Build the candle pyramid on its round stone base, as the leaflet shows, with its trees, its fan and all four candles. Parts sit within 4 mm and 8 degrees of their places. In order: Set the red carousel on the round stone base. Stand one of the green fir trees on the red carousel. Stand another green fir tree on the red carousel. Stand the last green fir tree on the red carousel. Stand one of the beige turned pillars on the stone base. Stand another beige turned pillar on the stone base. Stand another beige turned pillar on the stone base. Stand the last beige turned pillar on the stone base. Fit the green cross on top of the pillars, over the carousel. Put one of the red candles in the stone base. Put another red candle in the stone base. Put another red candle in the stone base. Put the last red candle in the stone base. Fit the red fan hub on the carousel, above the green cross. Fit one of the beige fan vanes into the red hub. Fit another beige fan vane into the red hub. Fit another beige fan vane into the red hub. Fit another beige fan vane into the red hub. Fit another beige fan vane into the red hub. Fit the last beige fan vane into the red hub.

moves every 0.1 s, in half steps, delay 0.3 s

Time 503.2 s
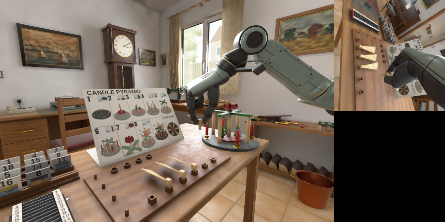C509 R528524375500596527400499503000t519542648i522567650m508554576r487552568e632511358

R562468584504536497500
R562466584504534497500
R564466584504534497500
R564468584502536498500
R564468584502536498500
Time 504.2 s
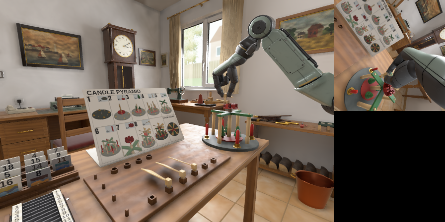C509 R565506420518596523422500563000t519542648i522567650m508554576r487552568e636511365

R543516559503524495500
R524542532502512498500
R510544512
R502530502
hold
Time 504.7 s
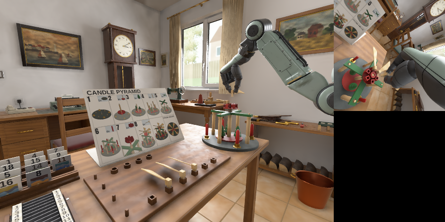C509 R580504439526595517442501582000t519542648i522567650m508554576r487552568e633510372

R498504500
hold
hold
hold
R502500500500502500500
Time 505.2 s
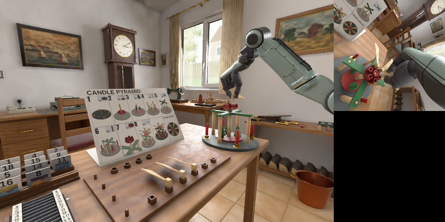C509 R581510440526595518443500582000t519542648i522567650m508554576r487552568e638511369

R502502500500506500500
R502504500500508500500
R500504500500508500500
R500504500500506500500
R500506500
R500510500
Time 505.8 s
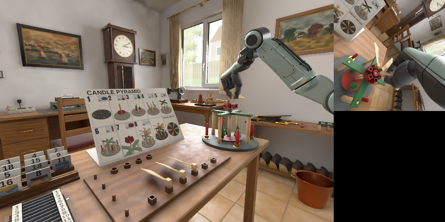C509 R581510440526595516447500585000t519542648i522567650m508554576r487552568e638511368

R502512500
R502510500
R500500500
hold
hold
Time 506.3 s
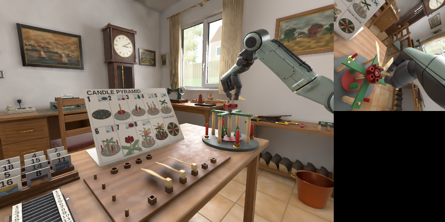C509 R581512440527595516448500586000t519542648i522567650m508554576r487552568e639511368

hold
hold
Rt503517495
hold
R500498500
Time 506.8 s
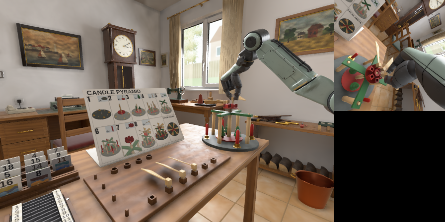C509 R581512440527595516448500586000t519542648i522567650m508554576r487552568e638511368

R500492500
R500492500
hold
hold
hold
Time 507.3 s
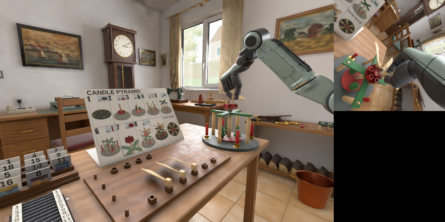C509 R581511440527595516448500586000t519542648i522567650m508554576r487552568e638511368

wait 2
R500500500500502500500
R502502500
R502508500502502500500
R500510500
R500510500
R500510500
R500512500
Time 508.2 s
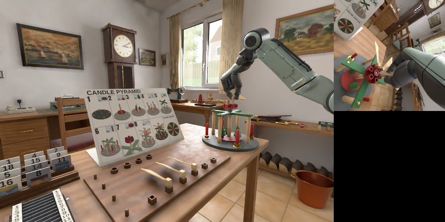C509 R581511440527595516450499586000t519542648i522567650m508554576r487552568e638511368

R500510500
R500510500
R500510500
R500510500
R500508500
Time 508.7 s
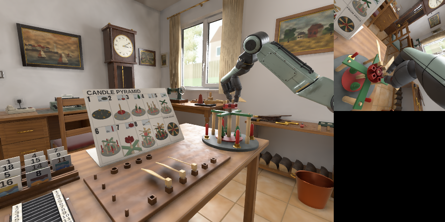C509 R581514440527595517450499586000t519542648i522567650m508554576r487552568e640511367

hold
Rt504517494i503483494
R500500500
hold
hold
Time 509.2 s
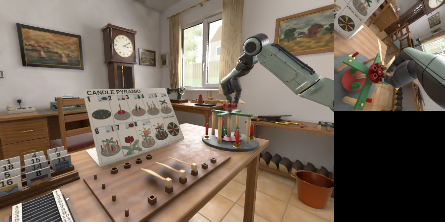C509 R581516440527595517450499586000t519542648i522567650m508554576r487552568e641512366

hold
hold
hold
Rt502509498i502490497
Rt500501500i500499500
Rt500499500i500501500
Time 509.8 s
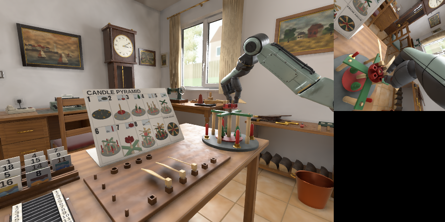C509 R581516440527595517450499586000t519543648i522568651m508554576r487552568e641512366

hold
Rt501499499i500500499
Ri500501500
Rt500497500i499503500
Rt500497500i499504500
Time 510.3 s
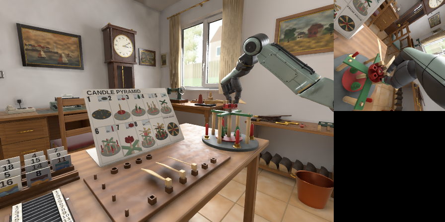C509 R581516440527595517450499586002t519541648i522570651m508554576r487552568e641512366

Rt500498500
Rt500501500m500500501r500499501
Rm500499502r500499502
hold
hold
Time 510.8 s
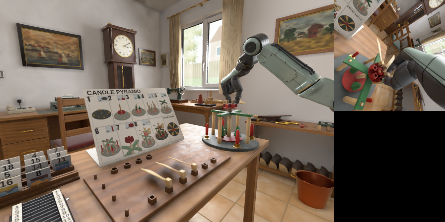C509 R581516440527595517450499586007t519538648i521574650m508554576r487552568e641512366

R508498509m500499505r500498504
R515498518500498500500t500499501m500500505r500499506
R513498518500490500500m500500504r500499507
R506500513500482500500m500500503r500499506
R498500511500474500500
R493498507500466500500m500500503r500499502
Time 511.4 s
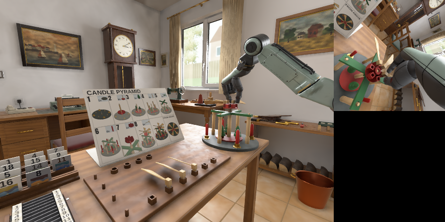C509 R583516442527595517448499586006t519539648i521574651m508553582r487550574e641512366

R491498506500464500500m500500503
R489500506500464500500
R489502506500464500500m500500503
R489502504500464500500
R489500504500464502500
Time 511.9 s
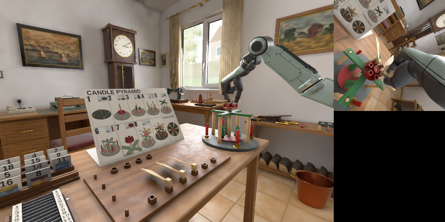C509 R582515445521595524426500567006t519538649i521574651m508552586r487548579e644512366

R489498504500464502500
R488500502500464500500
R486500501498464500500
R486500501498464500500
R488500500500464500500
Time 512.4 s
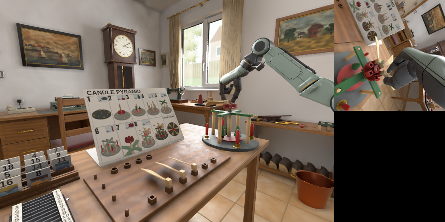C509 R578515446512595530407499538006t519538649i521574651m508552589r487548579e644512368

R489500498500464500500
R489500498498466500500
R489500498498470500500
R491500497500478500500
R496500499500488500500
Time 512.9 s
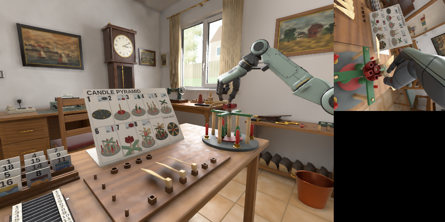C509 R574515446501595532400500504006t519538649i521574651m508552589r487548579e642511373

hold
hold
R500482500t500499500
R498462500t500496500i499504500m500500501
R485446495500498500500t500494500i499506500
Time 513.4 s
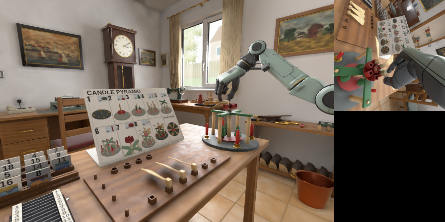C509 R573515446497595532401500490006t519538649i521574651m508552589r487548579e641510377

R469444483500496500500
R442472472498494500500r500500501
R420506460498490500500
R414526451498488500500
R417532444498490500500
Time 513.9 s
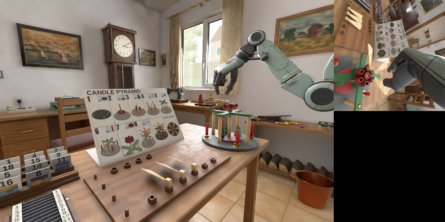C509 R568504443496595532401500488014t519533649i520580651m508553590r487548579e636508382

R425534436500490500500
R436536428500488500500
R443538421498488502500
R447538418498488502500
R450540416498488500500
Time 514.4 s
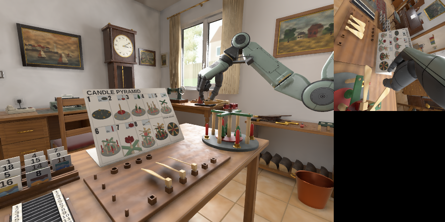C509 R544513426494595530403501477015t519533649i520580651m508553590r487548580e629508377

R452538413498486500500
R456538414498486502500
R458538412498488502500
R460538412498488500500
R460536412498488500500
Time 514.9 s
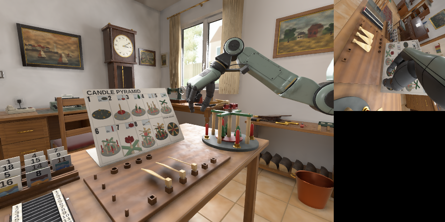C509 R529523403491596528406501465015t519533649i520580651m508553590r487548580e628509369

R460536412496488501500
R460538412498488500500
R461536409498488500500
R463536409498488500500
R464536411498488500500
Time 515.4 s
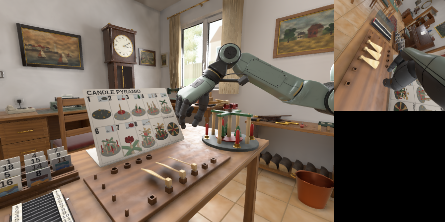C509 R519532381489596526410501456015t519532649i520580651m508553590r487548580e627509365

R464538411496488501500
R464536411496488503500
R464534413498488502500
R470530426498490500500
R475524441498492500500
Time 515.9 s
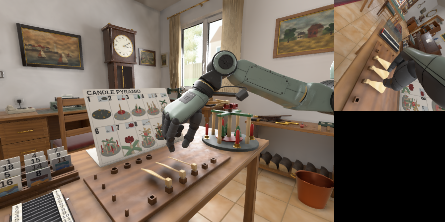C509 R508542356487596523415501447015t519532649i520580651m508553590r487548580e622508359

R485516460498494500500
R490508477
R496504489
hold
hold
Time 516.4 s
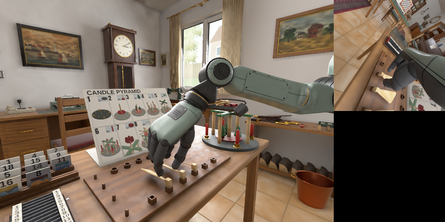C509 R501549340485597522420501440015t519532649i520580651m508553590r487548580e615506355

R500500502
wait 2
R500516502t500503500i500496500
R500530502t500506500i501493500
R502530502t500506500i501493500
R500522502t500506500i501493500
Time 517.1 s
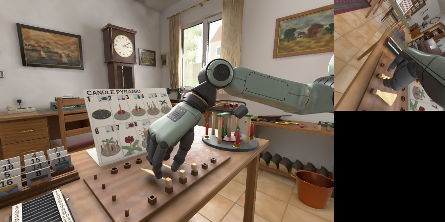C509 R500550339485597521420501440015t519533649i520580651m508553590r487548580e615505355

R500512500t500505500i501493500
Rt500505500i501493500
Rt500505499i500498499
Ri501493498r500500499
Rt501511496i502487495m500500497r500500497
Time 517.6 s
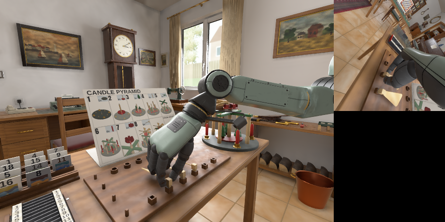C509 R500556340485597521420501440002t519540649i521571651m508553590r487548580e616506355

Rt502516494i504480493m500499496r500500496
Rt502517494i504480492r500500496
Rm500500496r500500496
R502496502m500500496r500500497
R502482502m500500496r500500497
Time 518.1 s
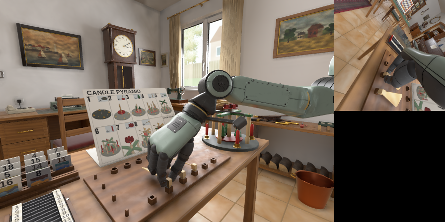C509 R500556339485597521420501440000t519543648i522569651m508552587r487548577e616506355

R502464502m500500496r500501497
R502448500
R502436502m500500496r500501497
R508422511500504500500
R519414527500512500500
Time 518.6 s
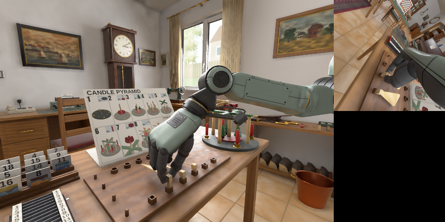C509 R500552339485597521420500440000t520543648i523568651m508552581r487549572e616506355

R537422548500522502500t503516495m500502498r500501498
R553440568500532502500
R561454578500536500500
R564462582502538500500
R564468582502538502500
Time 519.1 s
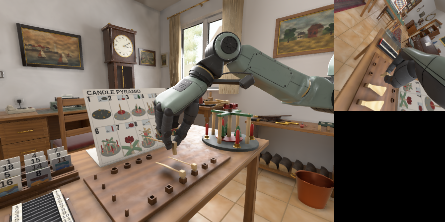C509 R505531345485596522415499448000t519543648i523568651m508553577r487550568e617506356

R564470582502538502500
R564468584502538500500
R564468584502538500500
R564468584504538499500
R562468582504538499500t504517494r500501500
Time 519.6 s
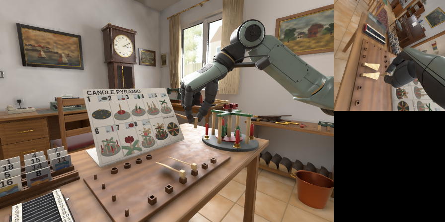C509 R523521367492596526402497480000t519543648i523568651m508554576r487551567e630510359

R562468582504540499500
R564468584504540499500
R564466586504538499500
R564468586504538499500
R562468584504540499500
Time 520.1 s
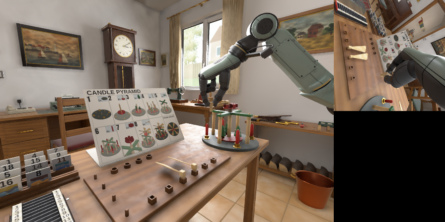C509 R541512390500596529401496516000t520543648i523568651m508554576r487551567e636511360

R562466584504540499500
R562466584504538499500
R562468584504538499500
R564472586504538497500
R562476586504538497500
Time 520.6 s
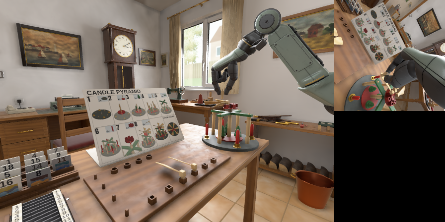C509 R561501415511595528415494553000t520543648i524568651m508554576r487552567e636511365

R557498579501538496500
R549524570497534494500
R530550543495520493500
R509564517493508493500t504516495i501481493
R500552502
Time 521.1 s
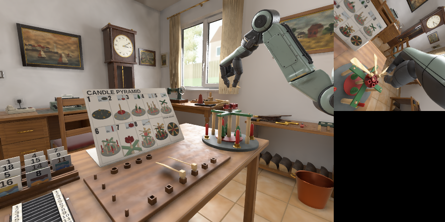C509 R577497434520595524436494577000t520543648i524568651m508554576r487552567e633510371

R500532500
R500514500
R500504500500500500500
hold
hold
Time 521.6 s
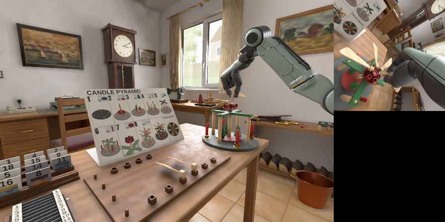C509 R581509440526595517443501582000t521543648i522568651m508554576r487552567e637511369

hold
R500500500500498500500
R500500500500496500500
R502502500500492500500
R502502500500490500500
R502502500500492500500
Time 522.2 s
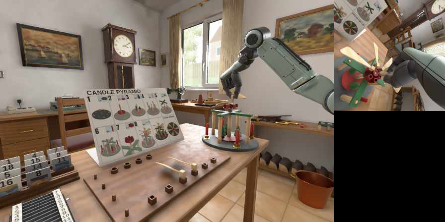C509 R581510440526595517443501582000t521543648i522568651m508554576r487552567e638511369

R502502500500492500500
R502504500500492500500t501517494
R502506500
R500508500
R500510500
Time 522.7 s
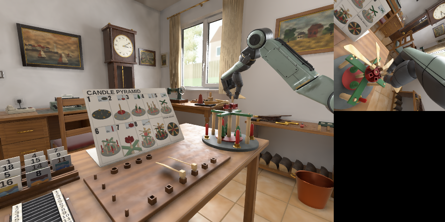C509 R581510440525595520436501577000t521543648i522568651m508554576r487552567e640511368

R500512500
R500512500
R500510500
R500510500
R500510500
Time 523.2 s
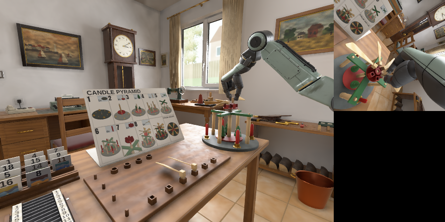C509 R581513440525595520435501576000t521543648i522568651m508554576r487552567e641512367

R500508500
R500506500
hold
hold
hold
